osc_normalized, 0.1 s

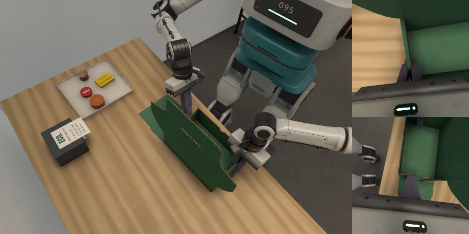R 443 -99 70, 13 33 -93, 99 -14 9, 0. L 494 152 19, 22 -3 -98, -13 -99 0, 9. Base. Camera 925 218 947, -42 -33 -85, -66 75 4

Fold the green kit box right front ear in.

[-0.006, 0.066, -0.001, 0.000, 0.000, 0.000, 1.00, 0.000, 0.000, 0.000, 0.000, 0.000, 0.000, 0.94, 0.000, 0.000, 0.000]
